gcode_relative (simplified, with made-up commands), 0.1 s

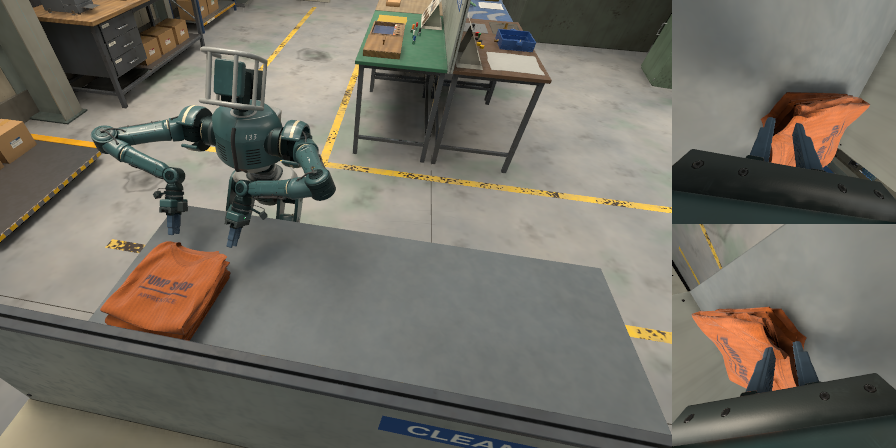R 414 -163 903, 60 11 -79, -79 0 -61, 26. L 417 75 905, 60 -12 -79, 79 -2 61, 26. Base. Camera 1221 631 1906, -70 -15 -70, -23 97 3

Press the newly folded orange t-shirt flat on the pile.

T1 G91 G1 X-2.4 Y-5.8 Z6.5 A-0.5 B1.0 C-0.5 S26.0
T2 G91 G1 X-2.9 Y2.9 Z6.5 A0.4 B1.3 C0.5 S26.2
